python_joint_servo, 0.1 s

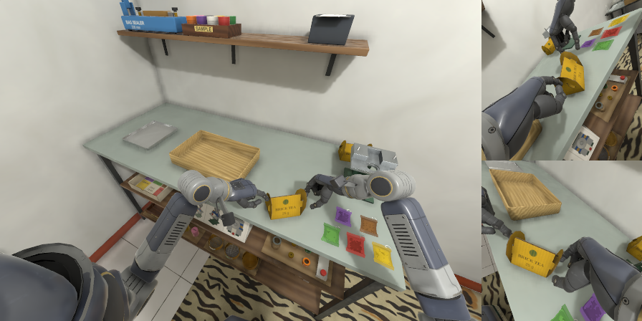R joints 41 46 -53 96 56 -81 12, 521 -113 879, -14 31 -94, 92 40 0, 19, tips 15 23 125, 15 71 126, 6 43 74, -10 40 66, -22 39 59. L joints 46 26 -57 116 41 -80 -14, 455 81 861, 15 -14 -98, -70 68 -21, 0, tips 32 -78 94, 29 -110 121, 5 -40 64, -10 -38 59, -22 -37 55. Torso joints 497. Base. Camera 115 21 1370, 73 19 -66, 25 -97 0
right.servo_j([0.708, 0.808, -0.923, 1.670, 0.978, -1.416, 0.211])
right.gripper.move(0.019)
right.move_thumb(0.015, 0.023, 0.125)
right.move_index(0.015, 0.071, 0.126)
right.move_middle(0.006, 0.043, 0.074)
right.move_ring(-0.010, 0.040, 0.066)
right.move_little(-0.022, 0.039, 0.059)
left.servo_j([0.798, 0.447, -1.003, 2.022, 0.712, -1.392, -0.251])
left.gripper.move(0.000)
left.move_thumb(0.032, -0.078, 0.094)
left.move_index(0.029, -0.110, 0.121)
left.move_middle(0.005, -0.040, 0.064)
left.move_ring(-0.010, -0.038, 0.059)
left.move_little(-0.022, -0.037, 0.055)
torso.move(0.497)
base.move(0.000, 0.000, 0.000)

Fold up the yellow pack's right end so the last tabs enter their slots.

right.servo_j([0.686, 0.800, -0.931, 1.697, 0.955, -1.418, 0.254])
right.move_thumb(0.015, 0.024, 0.124)
right.move_middle(0.006, 0.044, 0.074)
right.move_ring(-0.010, 0.040, 0.065)
right.move_little(-0.021, 0.039, 0.059)
left.move_middle(0.005, -0.040, 0.065)
left.move_ring(-0.010, -0.037, 0.058)
